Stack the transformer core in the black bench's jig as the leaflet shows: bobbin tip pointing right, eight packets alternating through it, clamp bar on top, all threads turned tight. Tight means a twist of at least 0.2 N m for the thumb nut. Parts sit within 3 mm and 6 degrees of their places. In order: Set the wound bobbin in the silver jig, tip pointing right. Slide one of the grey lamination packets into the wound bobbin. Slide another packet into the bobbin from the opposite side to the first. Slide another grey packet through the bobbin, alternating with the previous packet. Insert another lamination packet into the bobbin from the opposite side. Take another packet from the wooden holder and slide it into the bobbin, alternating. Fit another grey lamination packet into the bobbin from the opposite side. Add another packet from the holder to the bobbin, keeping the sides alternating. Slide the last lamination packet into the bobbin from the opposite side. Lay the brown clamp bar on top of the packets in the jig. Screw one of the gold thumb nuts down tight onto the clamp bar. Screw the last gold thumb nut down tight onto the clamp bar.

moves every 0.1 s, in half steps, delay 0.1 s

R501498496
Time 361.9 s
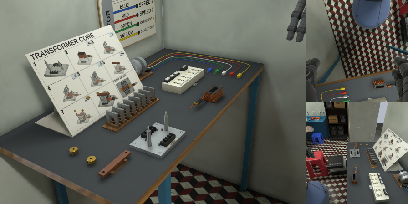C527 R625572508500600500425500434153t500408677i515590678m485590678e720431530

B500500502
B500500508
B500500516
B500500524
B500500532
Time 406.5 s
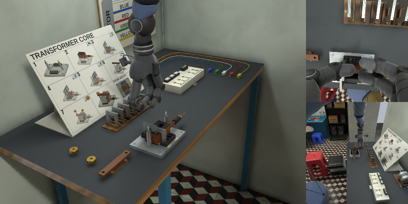C527 R489618472499600498554502584006t500485658i515514660m485514661e552468535

R483498605e536504528
R483496605504500501500e531504523
R483496605
R483498603
R486504597504500499500
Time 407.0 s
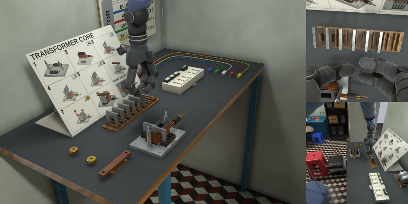C527 R484618500500600498554502584006t500485658i515514660m485514661e563469543

R489520575
R493536548
R499536522
R503526507
R502516498
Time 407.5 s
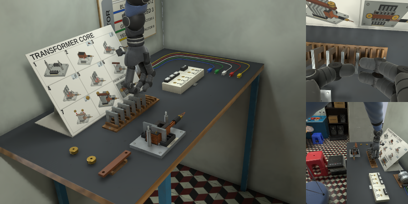C527 R481626515501600500554500584006t500485658i515514660m485514661e564472546

R503512496
R502506498
hold
hold
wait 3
R503496496
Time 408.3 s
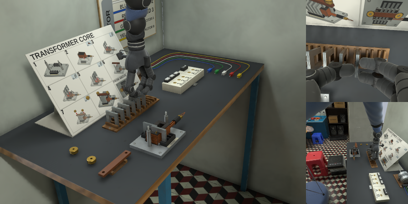C527 R481628515500600500554500584006t500485658i515514660m485514661e563474547

hold
R502496498
hold
hold
Rt500501500i500498499m500498499
Rt500505500i500495499m500494499
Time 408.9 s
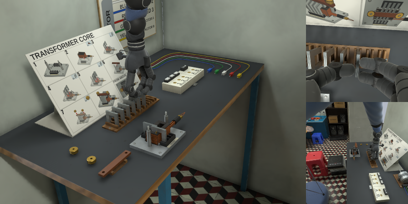C527 R481628514500600500554500584006t500485658i515513660m485513661e562474547

Ri500495500
Rt500504500i500495500m500495500
Rt500499500i500501500m500499500
R502496498t500502498i500499499m500498499
R502492498t500505496i500497497m500497497
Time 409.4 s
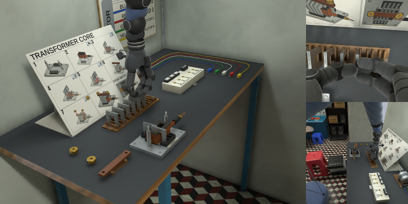C527 R481628514500600500554500584000t500488659i515510660m485509661e563474547

R502478498t500506496i500496498m500496497
R502460498
R503438496
R506420489
R513418467
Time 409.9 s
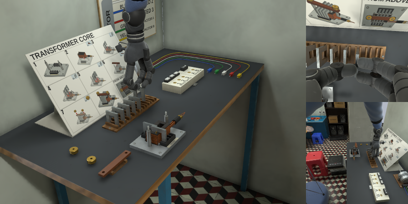C527 R481619514500600500554500584000t500488659i515510660m485510660e566470545

R520428442
R528452419
R534476406e488488484
R537492398e478496483
R537496398e474500484
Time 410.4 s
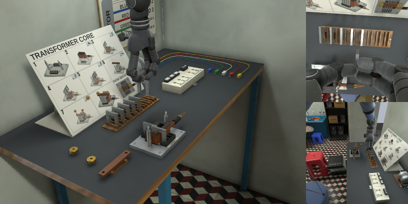C527 R488606493500600501554499584000t500488659i515510660m485510660e568460539

R537498398e470502484
R537496398e464502481
R537496396e461500476
R535496398e460498470
R534502406e460500468
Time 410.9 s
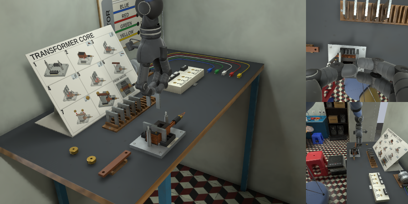C527 R496606469500600501554499584000t500488658i515510660m485510660e561458533

R530508419e460504470
R520518444e462510480
R510526473e470518496
R505520493e483520506
Re497514510
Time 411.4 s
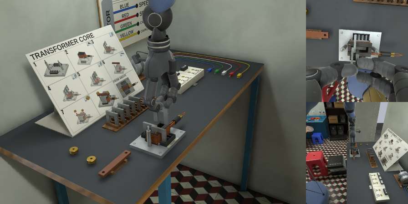C527 R501612454500600501554499584000t500488658i515510660m485510660e550459525

hold
R504496499
R502498498
hold
hold
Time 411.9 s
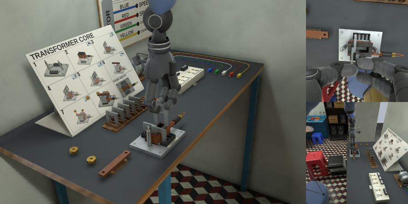C527 R501612454500600500554500584000t500488658i515510660m485510660e550459525

R502498500
hold
hold
R502504500498502502500
R504510501496504501500
R504512501496504501500
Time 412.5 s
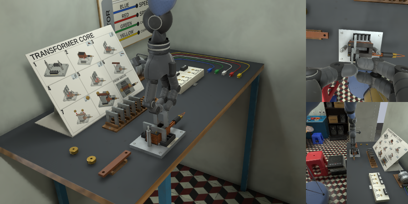C527 R501613454500600499554501584000t500488658i515510660m485510660e550460526

R502510498
R501510496
R501510494
R501510496
R502512498
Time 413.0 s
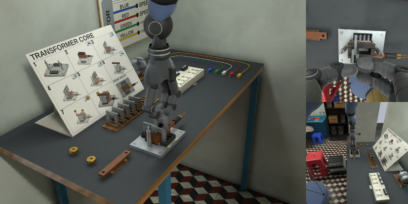C527 R501617453499600498555502583000t500488659i515510660m485510660e548463528

R504516501
R502518500
R502518498
R502516498
R502514498
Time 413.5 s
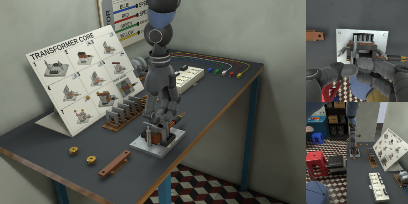C527 R501622454500600498555502583000t500488659i515510660m485510660e545467527

R502512498
R502510498m500494497
R502510498
hold
hold
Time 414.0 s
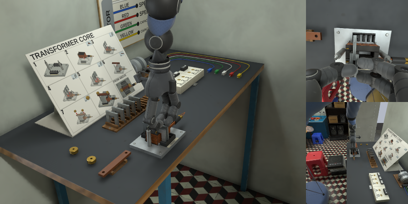C527 R501626453500600498555502583000t500488659i515510660m485509660e542469527

hold
hold
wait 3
R504496501
hold
hold
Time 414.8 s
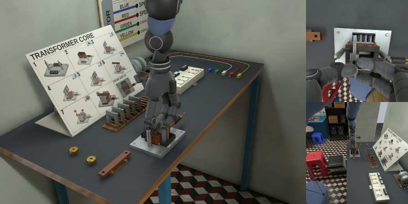C527 R501626454499600498555502583000t500488659i515510660m485509660e543469527

R502496498
hold
Rt500503498i500498499m500497498
Rt500499500i500499500m500499500
Rt500498500i500502500m500502500
Rt500497500i500503500m500503500
Rt500498500m500504500
Ri500502500
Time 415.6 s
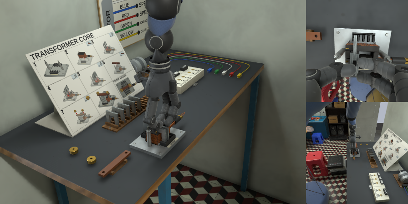C527 R501626454499600498555502583002t500486659i515511660m485511660e543469527

R502496498
R502494498i500501500
R502482498
R502466500
R495460518
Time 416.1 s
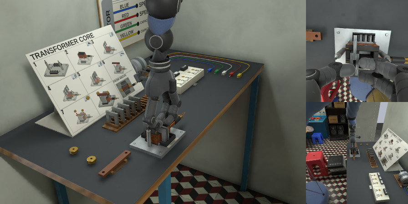C527 R501624453499600498555502583005t500485659i515513660m485513660e544468527

R481466548e538492528
R467480576e541500536
R458490593502500500500e537508538
R458498597e530514533
R455498599504498501500
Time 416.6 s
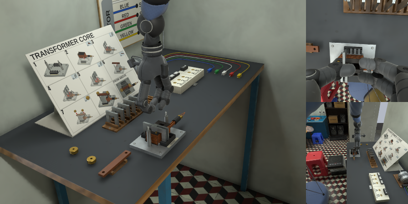C527 R494618468499600498555502583006t500485659i515513660m485513660e554466535

R457496599
R457496599
R457498599502500500500
R455498599504498501500
R463510586
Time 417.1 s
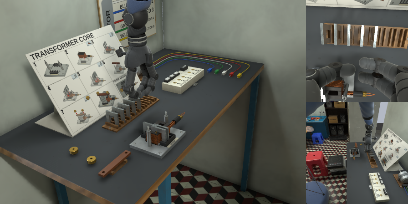C527 R482618497500600498554502584006t500485659i515513660m485513660e561468541

R473530561
R487540534502500500500
R496534514
R502522502
R504516499
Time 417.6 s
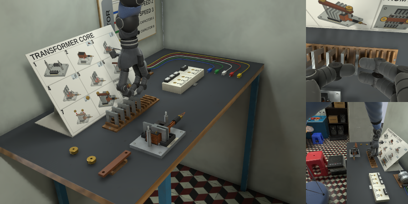C527 R476626509500600499554500584006t500485659i515513660m485513660e558474543

R502508498
R502502498
R502498498
hold
hold
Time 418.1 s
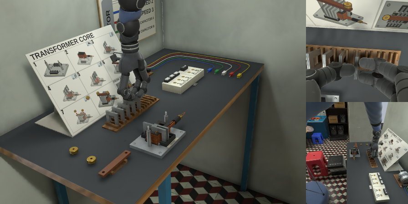C527 R476628509500600500554500584006t500485659i515513660m485513660e557475544

Rt500505500i500495500m500495500
hold
Rt500505500i500495500m500495500
Rt500500499i500500499m500499499
Rt500502497i500498498m500498498
hold
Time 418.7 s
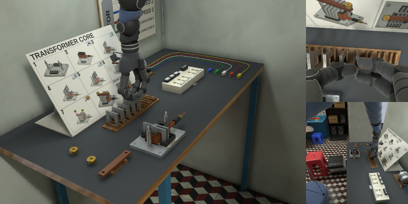C527 R476628509500600500554500584000t500488659i515510660m485510660e557475543

R502496498t500504498
R502492498i500497499m500497499
R502480498t500505498
R502464498t500505497e505482491
R503446496t500506497i500496498m500496498
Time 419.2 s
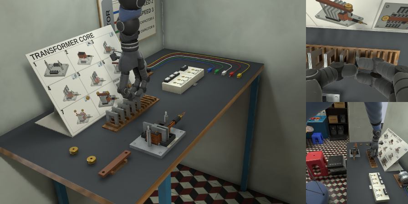C527 R476625509500600500554500584000t500488659i515510660m485510660e558472543

R505426493
R511418477
R521422451t500506496i500495498m500495498
R529444427
R533470412
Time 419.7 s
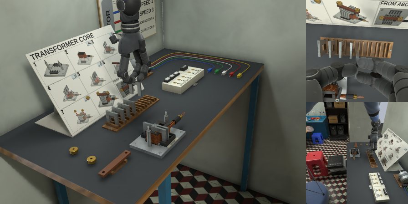C527 R479608502499600500554501584000t500489659i515510660m485510660e565463539

R536490404
R541496401
R543496401
R541496401e469496475
R538500406e466498473
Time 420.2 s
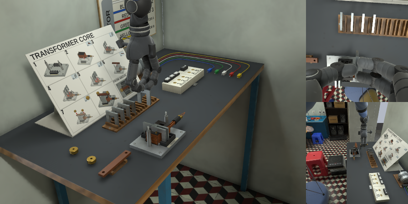C527 R488606477500600501554500584000t500489659i515510660m485510661e561459534

R532508418e463502474
R522516445
R514524472
R505520491
R502510498
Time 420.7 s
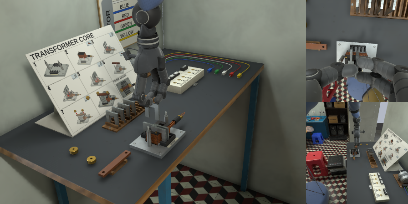C527 R494611461500600501554500584000t500489659i515510660m485510661e552459527

R502498498498500500500
hold
hold
R502502500
R502508498
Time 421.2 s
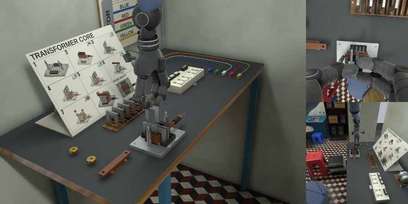C527 R494612461500600500554500584000t500489659i515510660m485510661e552460528

R502512498502500500500
R501512496
R501510496
R501510496
R503510496
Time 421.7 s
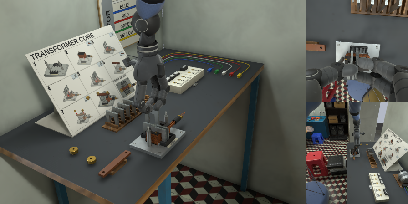C527 R493616461500600500554500584000t500489659i515510660m485510661e548462527

R502512498
R502516498
R502518498
R502518498
R504516499
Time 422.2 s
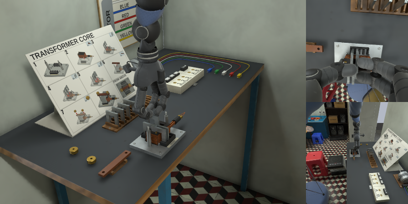C527 R493620460500600500554499584000t500489659i515510660m485510661e546464526

R504514499
R504512499
R502512500
R502510500
hold
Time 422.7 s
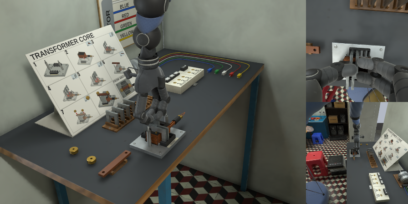C527 R493625460500600500554500584000t500489659i515510660m485510661e543467526

R502498498
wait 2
Rt500503498i500497499m500497499
Rt500500499i500499500m500499500
Rt500498500i500502500m500502500
Rt500497500i500503500m500503500
Rt500497500i500504500m500504500
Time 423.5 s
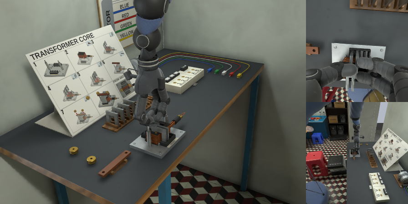C527 R493626460500600500554500584000t500488659i515510661m485510661e543467526

hold
hold
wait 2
R502494498m500500499
R502482500500502500500
R502464500500504500500
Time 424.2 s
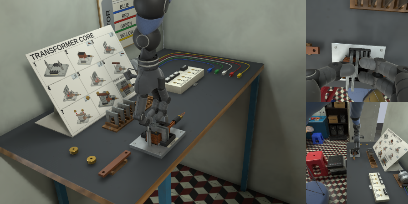C527 R493625460500600500554500584006t500485659i515514661m485513661e543467526

R495458503500522500500
R482466510500552500500
R471482516500574500500
R467492519500584500500
R467496519500584500500
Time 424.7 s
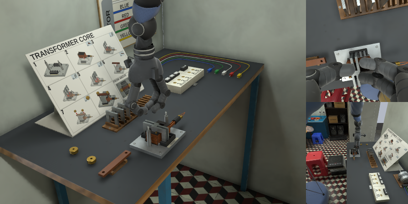C527 R489618463500600500583500556006t500485659i515514661m485513660e547468530

R469498518502584500500
R469496516502584500500e491522509
R469496518502586500500e490524511
R471498518500584500500e492528515
R469498520500584500500
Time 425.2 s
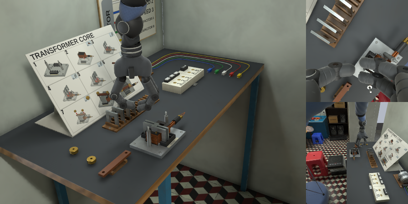C527 R481618468500600500599500489006t500485659i515514661m485513660e546472533

R469498520502586500500
R469496518502584500500
R469496518502584502500
R469496518500584502500
R471498518500584500500
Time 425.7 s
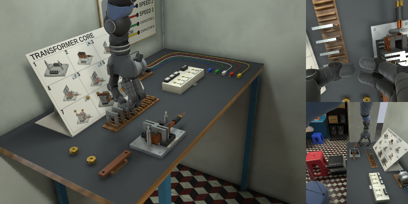C527 R471618474500600500557500418006t500485659i515514661m485513660e544480537

R469498518500584500500
R469496518502584500500
R469496520502584500500
R471498518502582500500
R471504518500580500500
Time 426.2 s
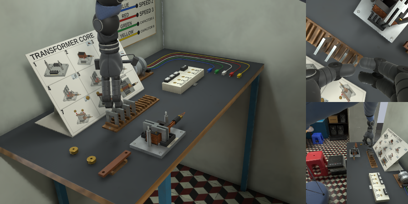C527 R463618478500600500492500400006t500485659i515514661m485513660e542485538

R478512513500564502500
R489522508500538502500
R495520503502518502500
R500508500502506500500
hold
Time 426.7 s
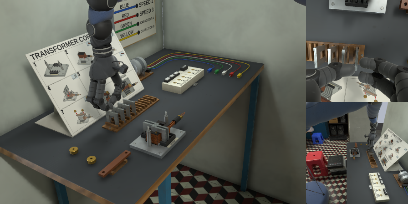C527 R458622482500600500447500415006t500485659i515514661m485513660e539491539

hold
hold
R508506497
R513516496
R513518496
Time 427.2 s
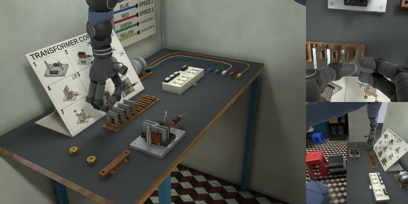C527 R458623481500600500446501416006t500485659i515514661m485513660e539491539

R508514497
R505510497498500502500
R504508499
hold
hold
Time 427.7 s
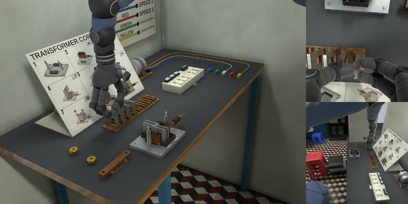C527 R459628481500600500446500416006t500485659i515514661m485513660e539493540

R502496498
hold
Rt500504500i500495499m500496500
Rt500505500i500494499m500495500
Rt500505500
Rt500500499i500499500m500499500
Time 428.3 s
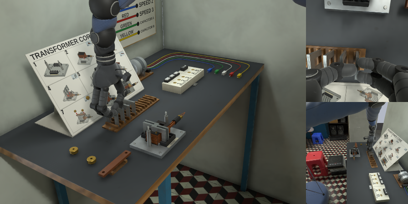C527 R460628481500600499446500416000t500488659i515510660m485510660e539494540

Rt500502498i500498499m500499499
Rt500504497i500497498m500497498
Rt500506496i500496497m500496497
R502494498
R502488498i500495497
R502474498m500495498
R504456499t500506497
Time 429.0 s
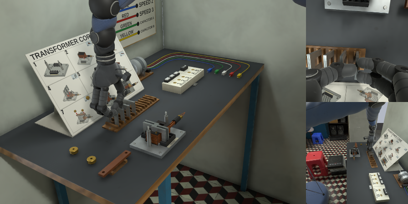C527 R460627481500600499446500416000t500488658i515510660m485510660e539493540

R507434497
R513420494
R533420481
R557432468
R575456458
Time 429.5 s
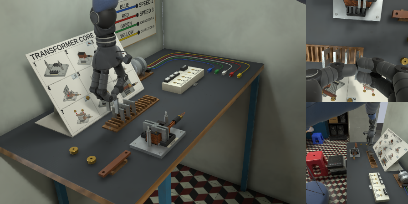C527 R463612479499600499446499416000t500488659i515510660m485510660e545488542

R588478452
R592494449
R593498447
R593498447e515472496
R592498449e515464492
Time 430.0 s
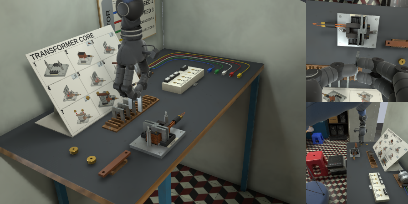C527 R486607466499600500446499416000t500488659i515510660m485510660e552484546

R584502453e508482497
R568512463e499508504
R541522480e493516505
R520526491
R507516495
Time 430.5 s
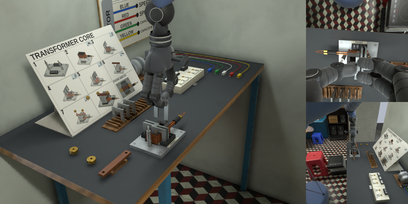C527 R503610457499600500446500416000t500488659i515510660m485510660e551482544

hold
hold
hold
R504500503504498499500
R504506503509496495500
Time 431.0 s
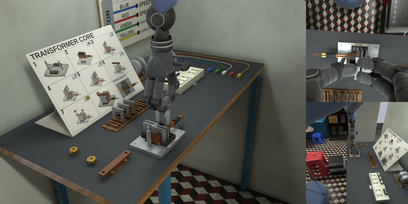C527 R503612456500600500446500416000t500488659i515510660m485510660e551483544

R502510498507496495500
R501510496
R501510496
R503512496
R503512496
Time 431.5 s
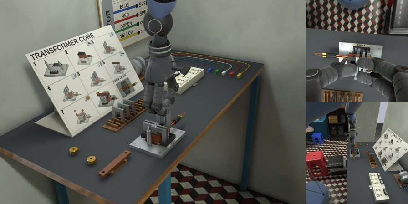C527 R503615457503600504448504415000t500488659i515510660m485510660e546480539

R502512498
R500514498
R502518498
R502520498
R502518498
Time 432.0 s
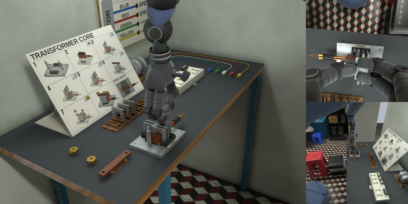C527 R503619456503600504448504415000t500488659i515510660m485510660e544482538

R502516498
R504514499
R502512500
R502510500
hold
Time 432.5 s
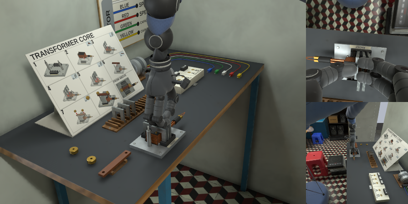C527 R503625456503600504448504415000t500488659i515510660m485510660e541484537

R504500499
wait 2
Rt500505497i500496498m500497498
Rt500502499i500499499m500499499
Rt500499500i500501500m500501500
Rt500497500i500502500m500502500
